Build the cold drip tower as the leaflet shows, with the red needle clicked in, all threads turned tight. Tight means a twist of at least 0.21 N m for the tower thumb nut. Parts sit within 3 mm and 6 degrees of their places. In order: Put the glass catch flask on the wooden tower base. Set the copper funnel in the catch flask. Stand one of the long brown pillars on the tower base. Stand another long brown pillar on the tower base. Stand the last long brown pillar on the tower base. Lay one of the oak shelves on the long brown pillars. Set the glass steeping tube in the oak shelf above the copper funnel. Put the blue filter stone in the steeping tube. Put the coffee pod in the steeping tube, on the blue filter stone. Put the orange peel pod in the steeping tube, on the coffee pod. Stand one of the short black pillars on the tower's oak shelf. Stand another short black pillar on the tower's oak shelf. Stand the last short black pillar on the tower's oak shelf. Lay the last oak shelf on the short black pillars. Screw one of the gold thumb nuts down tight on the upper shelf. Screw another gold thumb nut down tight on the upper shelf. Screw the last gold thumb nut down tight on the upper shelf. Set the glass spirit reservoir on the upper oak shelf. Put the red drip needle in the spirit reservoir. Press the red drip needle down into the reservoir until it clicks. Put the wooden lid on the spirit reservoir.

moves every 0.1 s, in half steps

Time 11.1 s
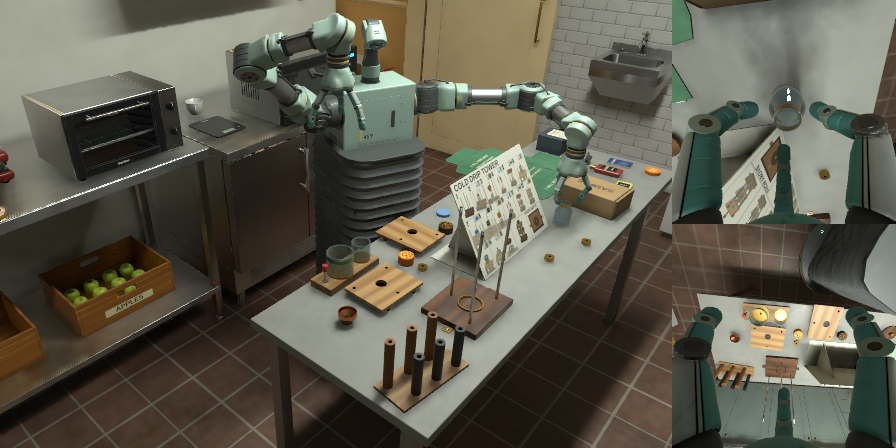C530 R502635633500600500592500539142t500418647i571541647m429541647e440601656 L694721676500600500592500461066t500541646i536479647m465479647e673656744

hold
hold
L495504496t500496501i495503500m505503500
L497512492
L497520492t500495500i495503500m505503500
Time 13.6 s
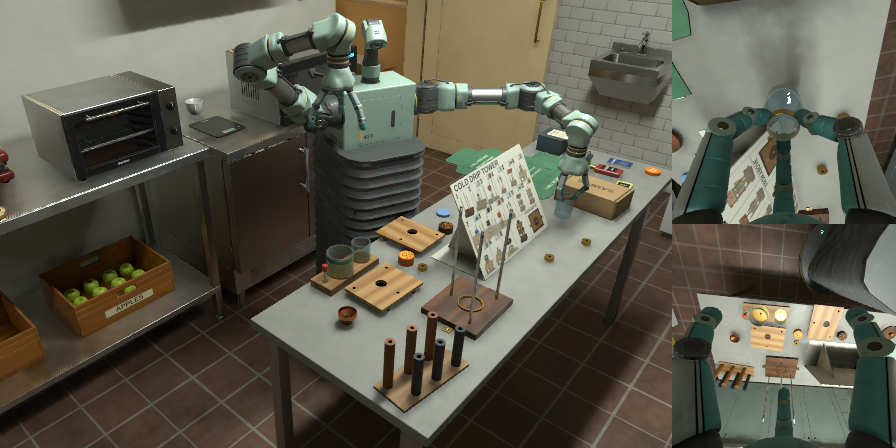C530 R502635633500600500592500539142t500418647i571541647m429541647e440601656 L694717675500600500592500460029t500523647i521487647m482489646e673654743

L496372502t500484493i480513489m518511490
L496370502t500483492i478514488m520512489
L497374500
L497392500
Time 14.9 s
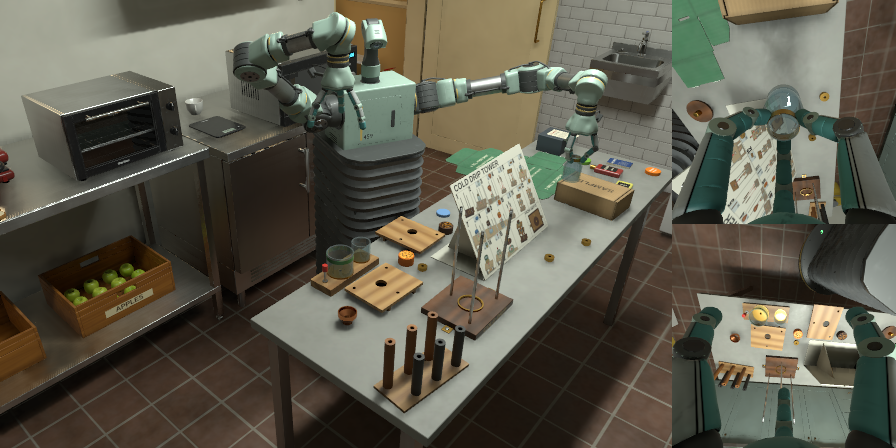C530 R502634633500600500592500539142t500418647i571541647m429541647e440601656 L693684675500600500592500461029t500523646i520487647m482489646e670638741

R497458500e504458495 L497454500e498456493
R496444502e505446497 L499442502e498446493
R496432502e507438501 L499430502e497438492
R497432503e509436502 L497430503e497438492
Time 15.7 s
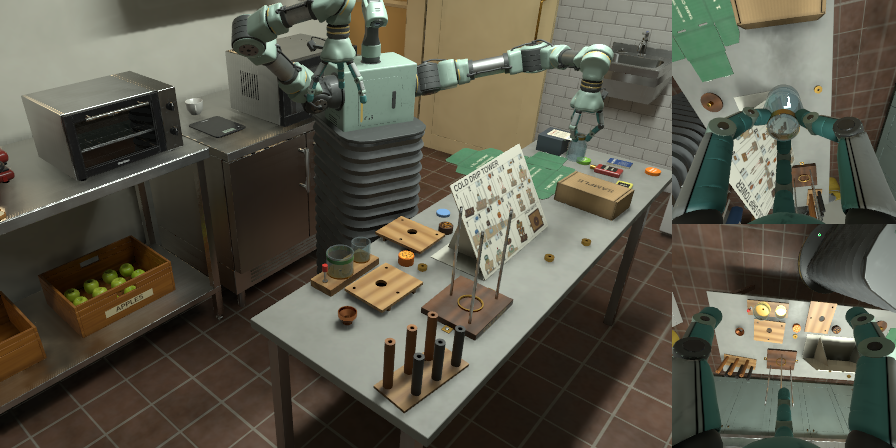C530 R502615633500600500592500539142t500418647i571541647m429541647e441583657 L693665675500600500592500461029t500523646i520487647m482489646e670620740

R496444502e503446497 L499442502e498446493
R496446502e503446497 L497442503e498446493
R497448503e504448495 L497444503e500448494
R497446503e504448495 L497444503i479515489m520511489e498448493
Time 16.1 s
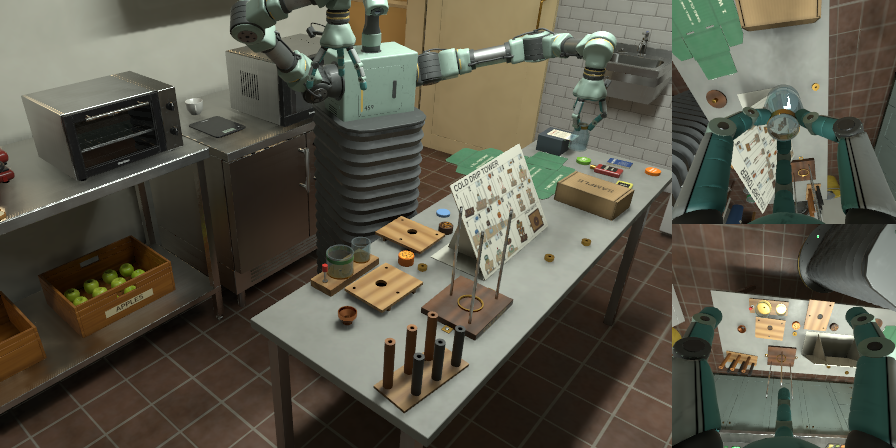C530 R502606633500600500592500539142t500418647i571541647m429541647e441574657 L693656675500600500592500461029t500523646i520487647m482489646e670611740

R497448503e504448495 L496446502e499448492
R496446502e504448495 L496446502e499448492
R496448502e502450494 L496448502e499448492
R496456502e501454493 L497454503e500452494
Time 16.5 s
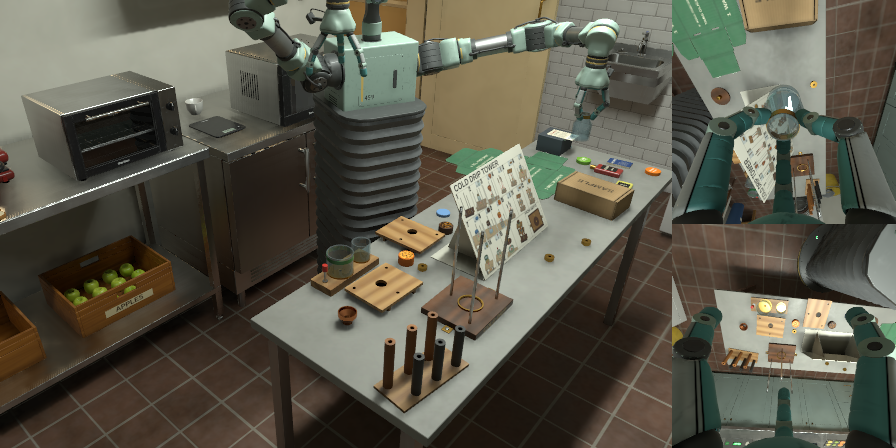C530 R502598633500600500592500539142t500418647i571541647m429541647e440565657 L693647675500600500592500461029t500523646i521488647m482489646e670603740

R496468502e501464490 L497466503e500464494
hold
hold
hold
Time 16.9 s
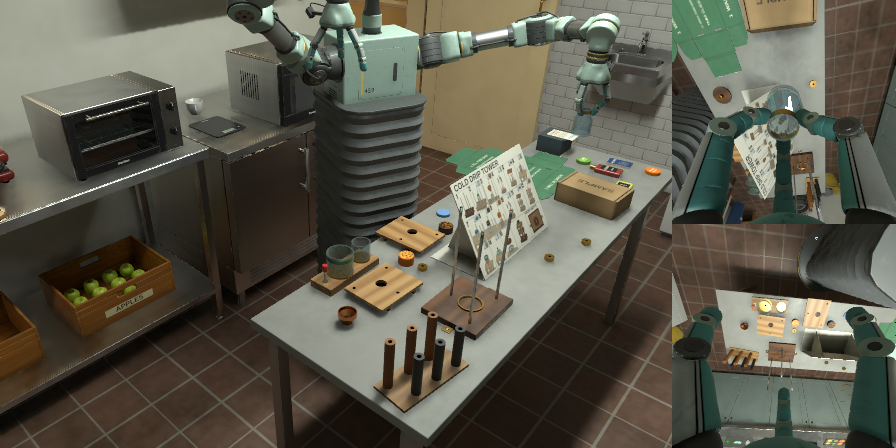C530 R502595633500600500592500539142t500418647i571541647m429541647e440561656 L693645675500600500592500460029t500523646i521488647m482489646e670598741

R499498502
hold
R497496503
hold
B502497500
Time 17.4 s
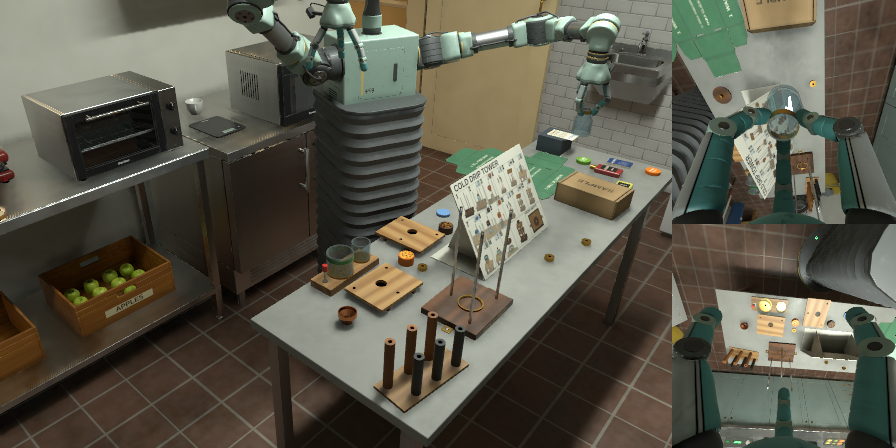C530 R502595633500600500592500539142t500418647i571541647m429541647e440561656 L693645675500600500592500460029t500523646i521488647m482489646e670598741

B505489499
B510478497
B515468496
B520459495
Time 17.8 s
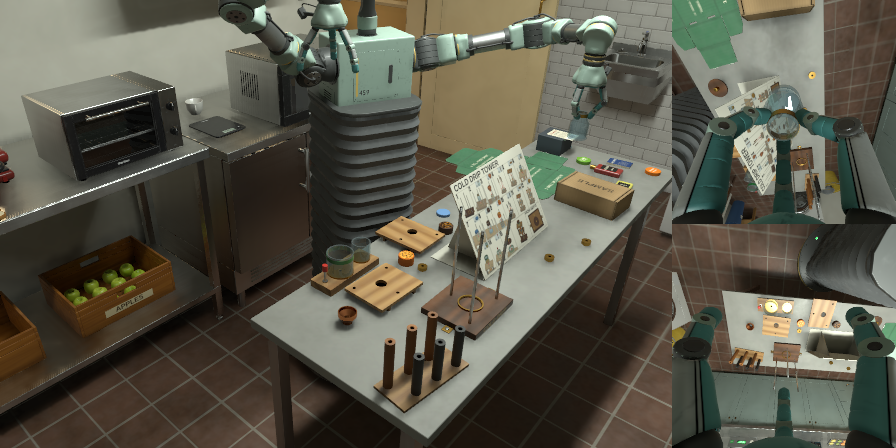C530 R494595626499600499592501538142t500418647i571541647m429541647e433561650 L686645666500600499592500460029t500523646i521488647m483489646e664598732

L487492491i478514488m519512489 B523451494
B525446493
B527443493
B528441493
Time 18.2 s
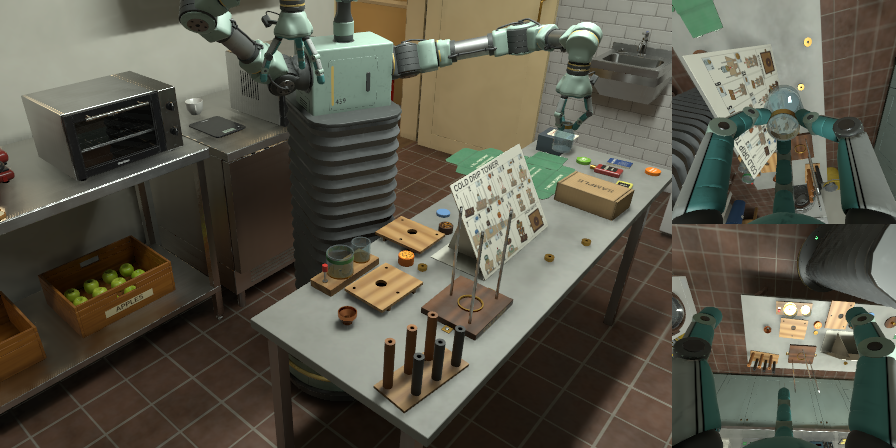C530 R473595605500600500593500536142t500418647i571541647m429541647e414561633 L665644641500600500591500458029t500523646i521488647m482489646e647598711

B528441493
B527443493
B525446494
B522451494
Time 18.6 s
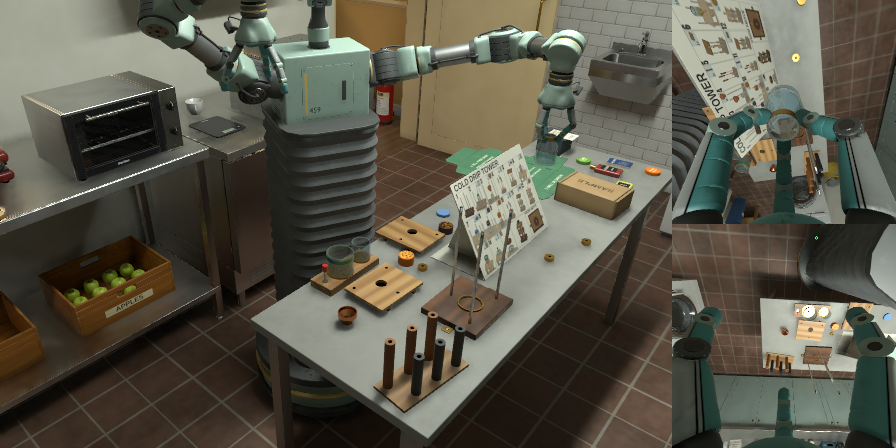C530 R452595586500600500594500535142t500418647i571541647m429541647e394561615 L645645619500600500590500456029t500523646i521488647m482489646e628598689

B519458495
B516467496
B511477497
B506488498
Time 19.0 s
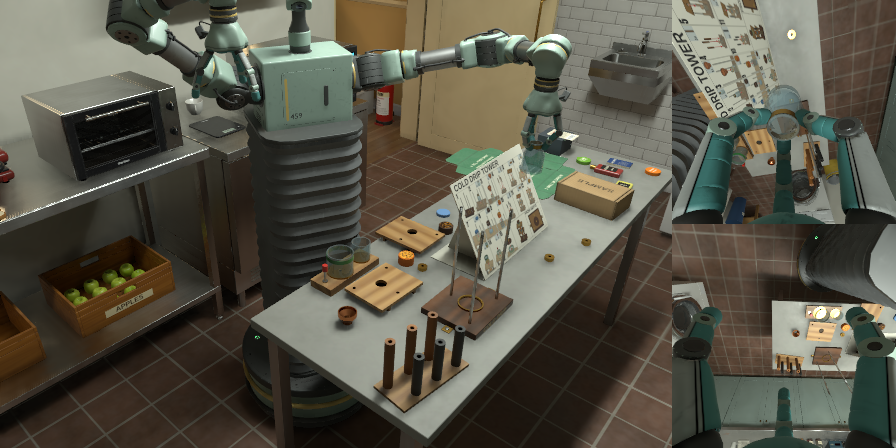C530 R440595576500600500594500533142t500418647i571541647m429541647e381560605 L633644606500600500589500455029t500523646i521488647m482489646e616598676

B503495499
B504492499
B509483498
B516472497
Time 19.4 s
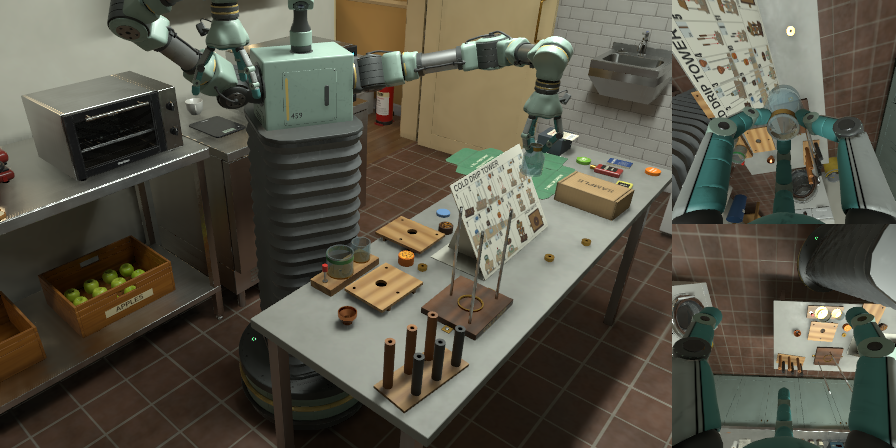C530 R439594576499600499594502533142t500418647i571541647m429541647e377561601 L633645605499600499589500455029t500523646i521488647m482489646e612598671

B522462495
B526454494
B528449493
B530445493
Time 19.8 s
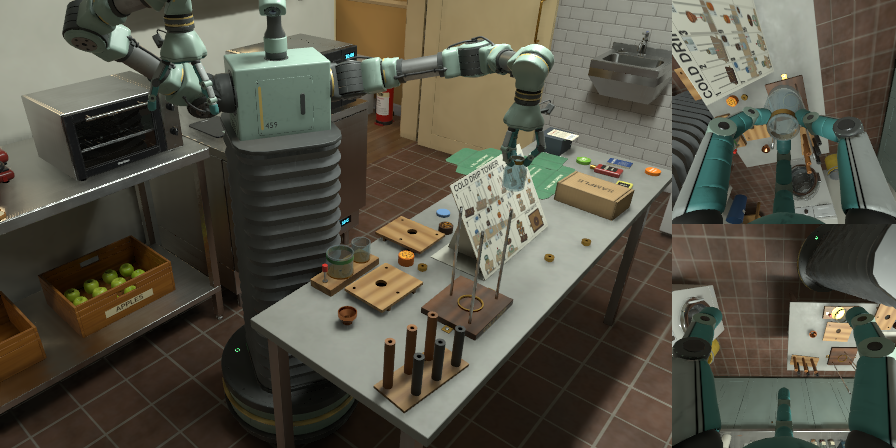C530 R418596554500600501595500531142t500418647i571541647m429541647e361561587 L612644580500600500588500453029t500523646i521488647m482489646e597598651

B532443493
B532443493
B531445493
B529448493
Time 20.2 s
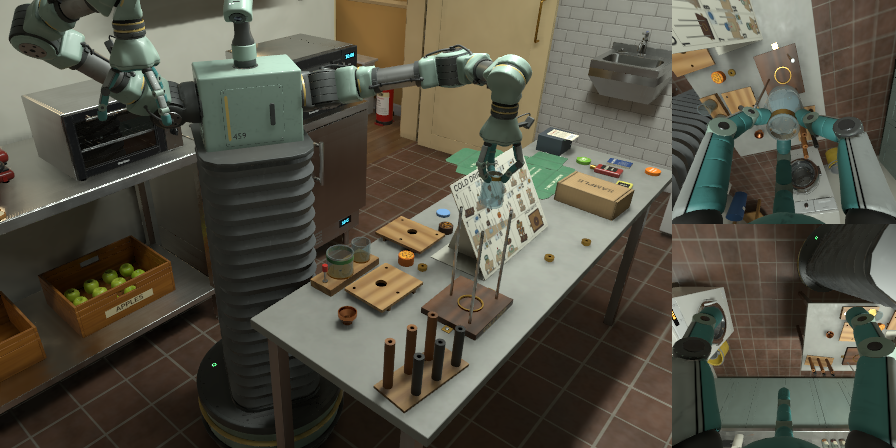C530 R398595537500600500596500529142t500418647i571541647m429541647e341561568 L592645558500600500587500451029t500523646i521488647m482489646e578598629

B526452494
B523459494
B519467495
B513477497
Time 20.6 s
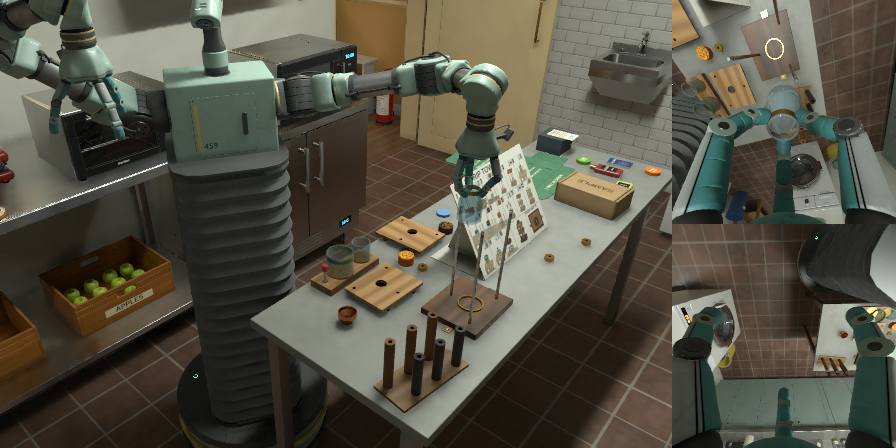C530 R381595522500600500596500528142t500418647i571541647m429541647e325561555 L576644540501600500586500450029t500523646i521488647m482489646e564598611

B507487499
hold
hold
hold
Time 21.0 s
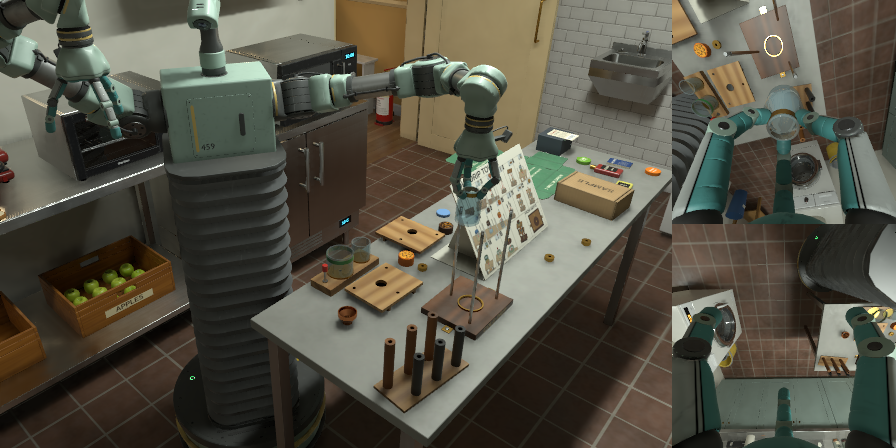C530 R382595523499600500596501528142t500418647i571541647m429541647e322560552 L576645541500600500586500450029t500523646i521488647m482489646e561598609

hold
hold
hold
hold
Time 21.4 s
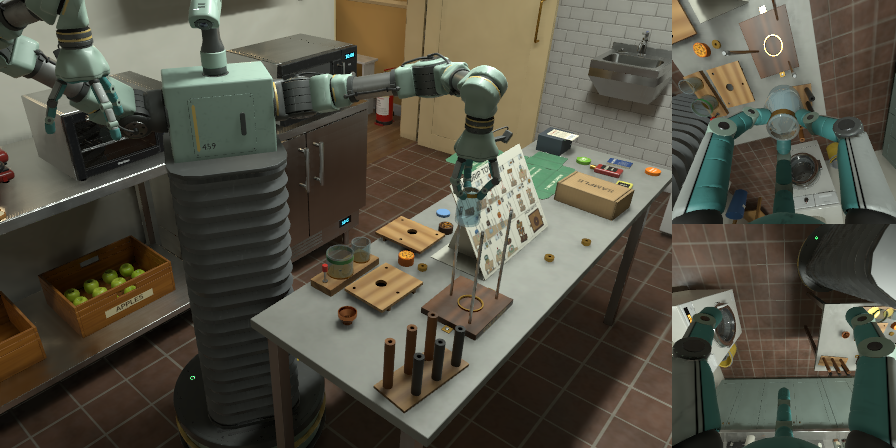C530 R381595521500600500596500528142t500418647i571541647m429541647e322561552 L576645539500600500586500450029t500523646i521488647m482489646e561598608

Lt501483493i478515487
hold
hold
hold
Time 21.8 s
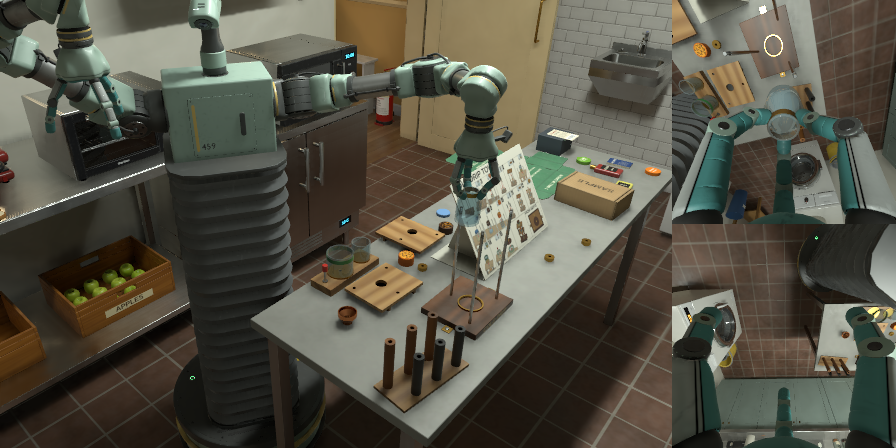C530 R381595522500600500596500528142t500418647i571541647m429541647e322561552 L576645540500600500586500450029t500523647i520488647m482490646e561598608

hold
hold
L510502519500494500500
L526510540500488500500
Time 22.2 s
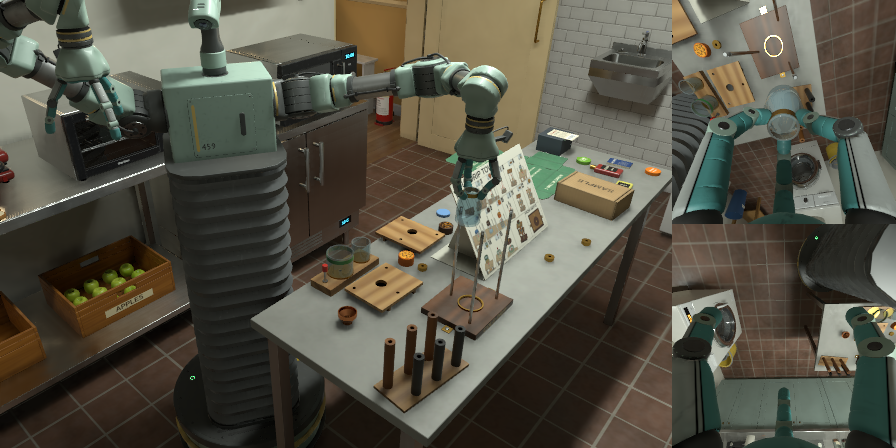C530 R381595521500600500596500528142t500418647i571541647m429541647e322561552 L577645541500600500587500451029t500523647i520488647m482490646e561598609

L545532565500480500500
L554556575501476498500
L554586572501472498500
L545608562501470498500
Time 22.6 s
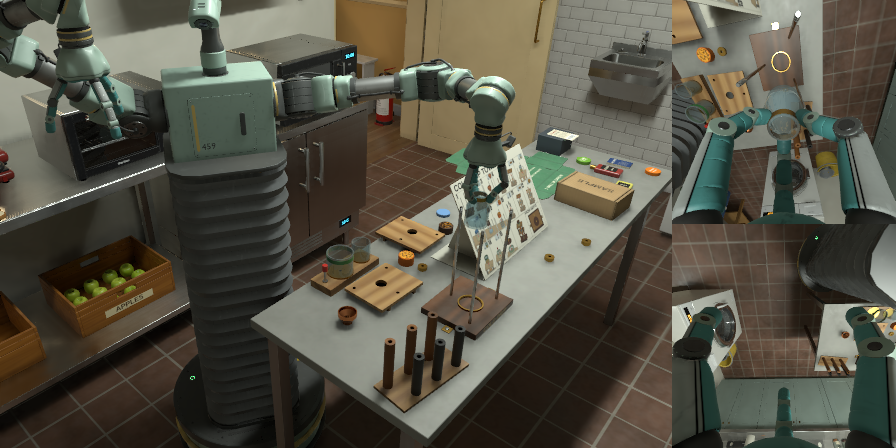C530 R381595522500600500596500528142t500418647i571541647m429541647e322561552 L586656553500600500593500464029t500523647i520488647m482490646e564604618

L535622548501472498500
L526628538500476500500
L515630526500482500500
L507634516
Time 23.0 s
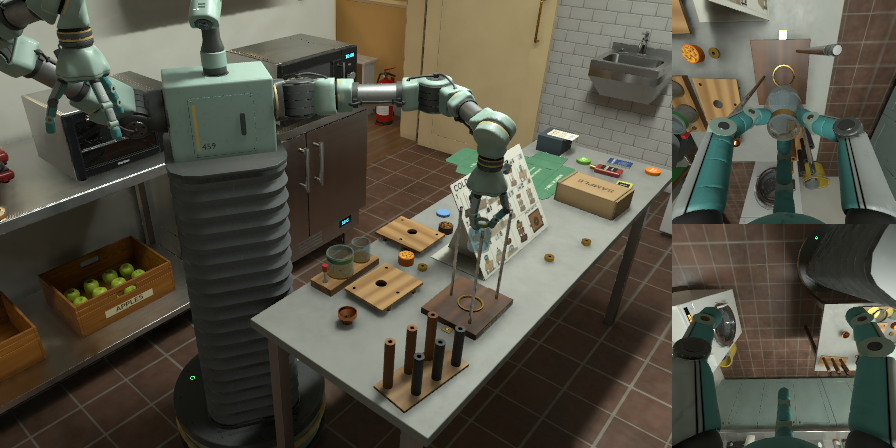C530 R381595522500600500596500528142t500418647i571541647m429541647e322561552 L590678558500600501597500476029t500523647i520488647m482490646e566614624

L501634508
L498636506
L497634503
L497630503
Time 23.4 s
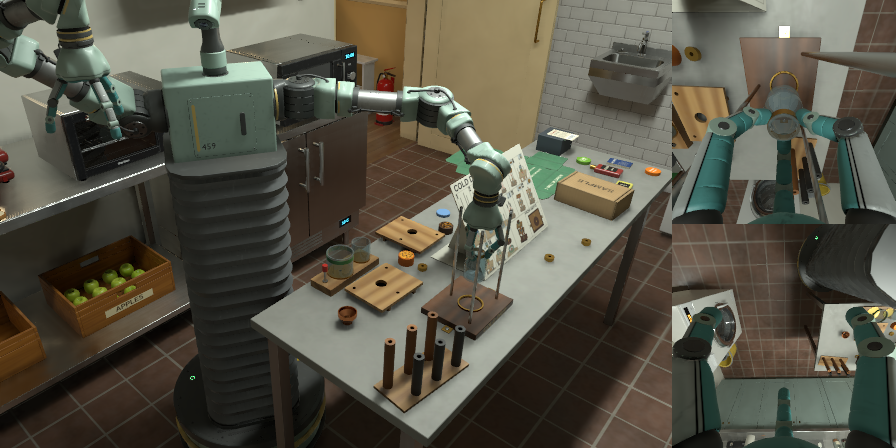C530 R381595522500600500596500528142t500418647i571541647m429541647e322561552 L591701559500600501597500478029t500523647i520488647m482490646e566622623

L496610502
L497586503
L497552503
hold
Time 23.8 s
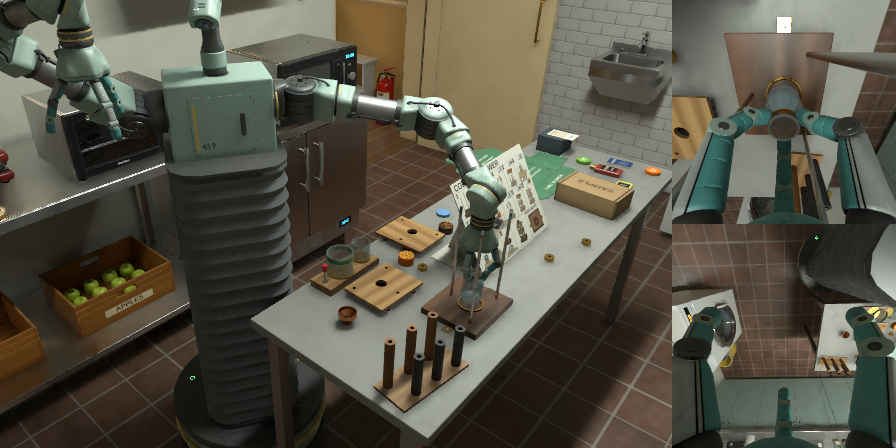C530 R381595522500600500596500528142t500418647i571541647m429541647e322561552 L591716559500600501597500478029t500523647i520488647m482490646e565629619

hold
L497498500
hold
hold
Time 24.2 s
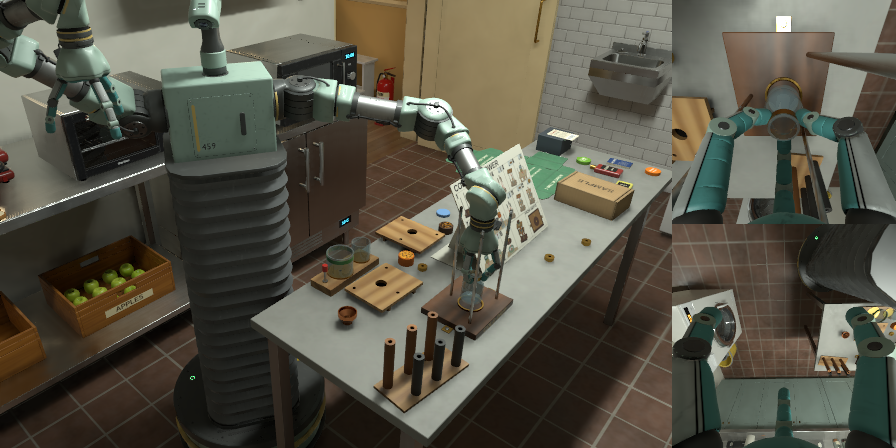C530 R381595522500600500596500528142t500418647i571541647m429541647e322561552 L591717559500600501597500478029t500523647i520488647m482490646e565630619

hold
L496508502500500497500t501483492i479515487
L496518505t501483492
L496524505t501483493m519510490e496508489
L497522503498500499500e497508485
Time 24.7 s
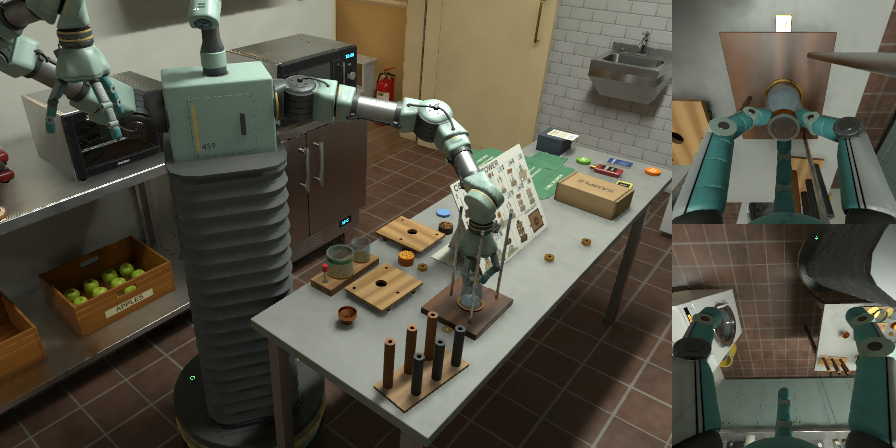C530 R381595522500600500596500528142t500418647i571541647m429541647e322561552 L591719559501600501597499477029t500523647i520488647m482490646e565631618

hold
L497506500
hold
hold
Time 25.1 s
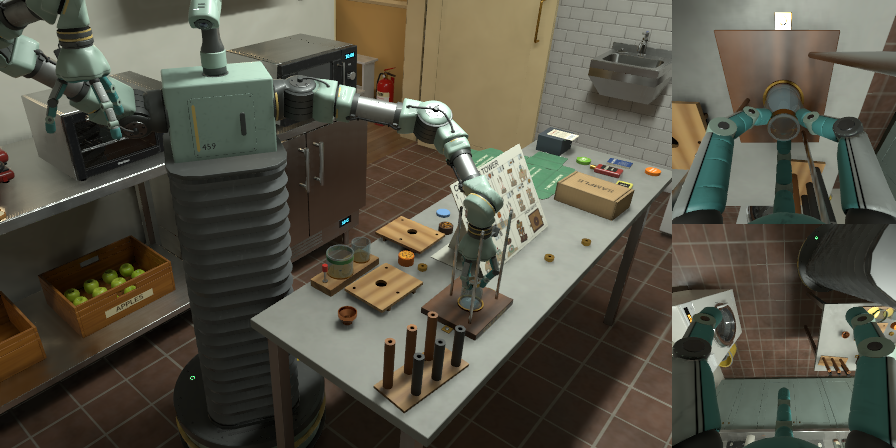C530 R381595522500600500596500528142t500418647i571541647m429541647e322561552 L591722559501600500597499477029t500523647i520488647m482490646e565631617

Lt501482492i479515488
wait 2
Lt501491497i489508495m510506496
Lt500501500i499500500m500501500
Lt500502500i501499500m499499500
Lt500502500i502499500m498499500
R497498503 Lt500503500i503499500m497498500
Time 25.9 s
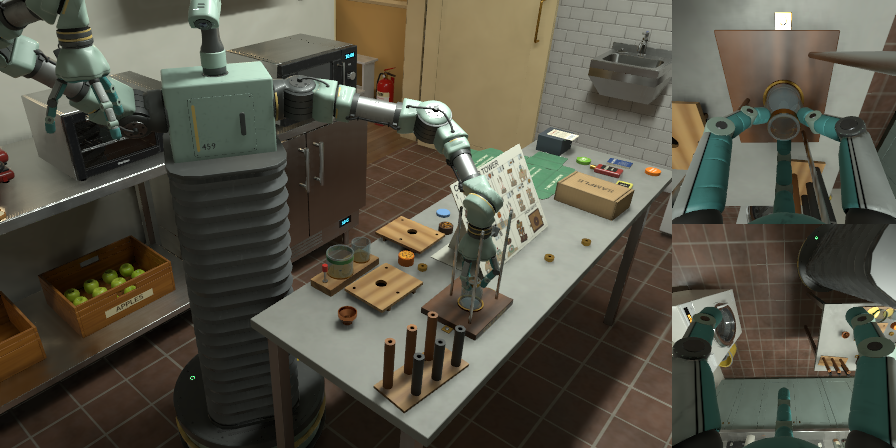C530 R381595522500600500596500528142t500418647i571541647m429541647e322561552 L591722559502600500597499477034t500526647i523487647m480489647e565631617

Lt500507500i506497500m492495500
Lt500514500i513493500m486492500
Lt500520500i518490500m481489500
Lt500515499i514492499
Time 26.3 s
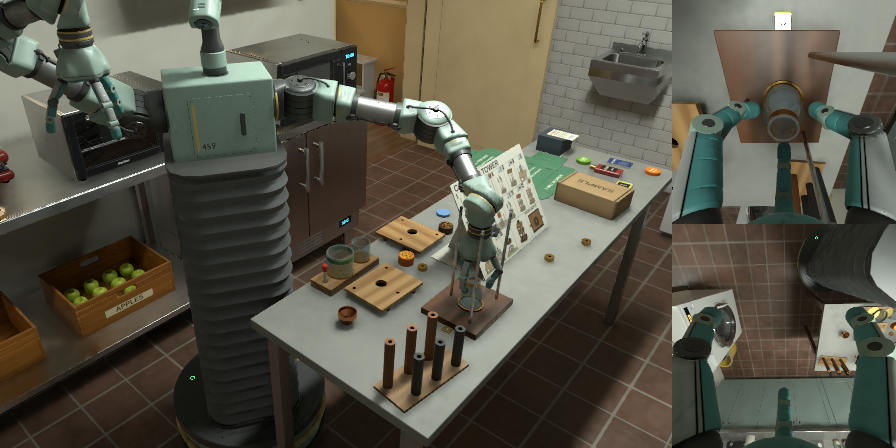C530 R381595522500600500596500528142t500418647i571541647m429541647e322561552 L591722559501600500597499477069t500543647i537479647m464480647e565631617

hold
hold
Lt500501500m498499500
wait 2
L497482503
